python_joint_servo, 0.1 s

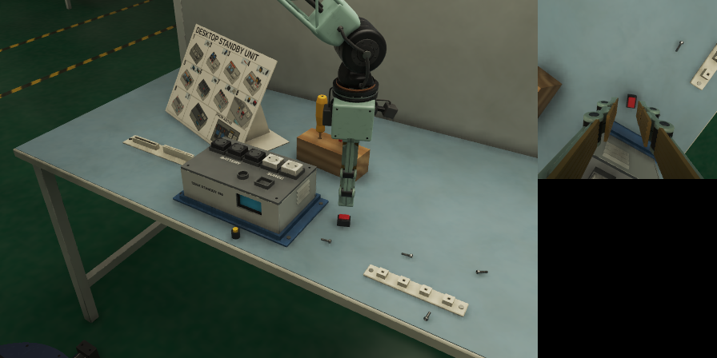R joints 49 58 75 0 47 17, 660 -712 90, 0 0 -100, -92 -40 -1, 38. Torso joints 187. Base. Camera -203 -1096 759, 68 47 -56, 56 -83 -2
arm.servo_j([0.849, 1.020, 1.303, 0.008, 0.818, 0.303])
arm.gripper.move(0.038)
torso.move(0.187)
base.move(0.000, 0.000, 0.000)

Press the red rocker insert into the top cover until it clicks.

arm.servo_j([0.847, 1.024, 1.297, 0.003, 0.826, 0.308])
base.move(-0.009, 0.000, 0.000)
